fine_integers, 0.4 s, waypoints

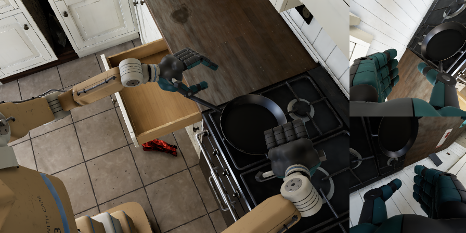R 817 -4 1255, 49 64 -59, -23 75 63, 33, tips 0 -31 180, 43 28 183, 14 28 183, -14 28 183, -43 28 183. L 676 332 1224, 91 -14 -39, -40 -53 -75, 55, tips 0 42 180, 43 -39 183, 14 -39 183, -14 -39 183, -43 -39 183. Camera 383 -204 2164, 13 41 -90, 92 -38 -4
81710,-405,125503,-402,23892,9551,3288,0,-3101,18036,4273,2767,18324,1424,2767,18324,-1425,2767,18324,-4273,2767,18324,67597,33246,122380,-19686,12069,-14190,5499,0,4194,18004,4273,-3884,18332,1424,-3884,18332,-1424,-3884,18332,-4273,-3884,18332

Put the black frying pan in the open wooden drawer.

82651,-563,125241,-396,23479,9914,3342,0,-3106,18047,4273,2806,18334,1424,2806,18334,-1424,2806,18334,-4273,2806,18334,70269,31189,124380,-25756,10823,-12812,5528,0,4236,18010,4273,-3885,18326,1424,-3885,18326,-1424,-3885,18326,-4273,-3885,18326
